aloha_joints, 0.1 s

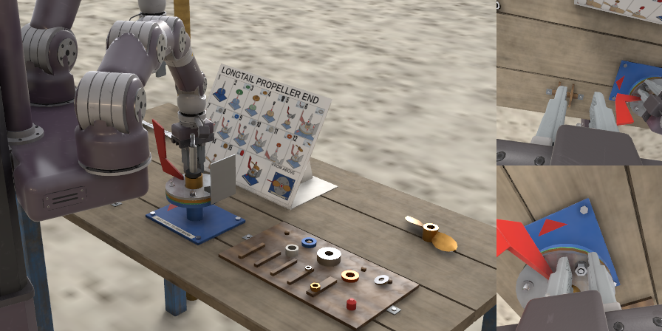R joints -49 68 19 48 0 44 -44, 403 207 107, 0 0 -100, 100 5 0, 22. L joints 33 30 6 103 0 41 -18, 401 414 307, 0 0 -100, 26 -96 0, 30. Torso joints 855. Base. Camera -368 -1420 945, 45 79 -42, 87 -50 0
[0.581, 0.528, 0.110, 1.792, 0.000, 0.707, -0.316, 0.32, -0.856, 1.195, 0.331, 0.844, 0.001, 0.772, -0.767, 0.24, 0.855, 0.000, 0.000, 0.000]

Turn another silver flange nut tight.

[0.581, 0.529, 0.110, 1.792, 0.000, 0.707, -0.316, 0.32, -0.856, 1.185, 0.340, 0.855, 0.004, 0.756, -1.084, 0.24, 0.855, 0.000, 0.000, 0.000]
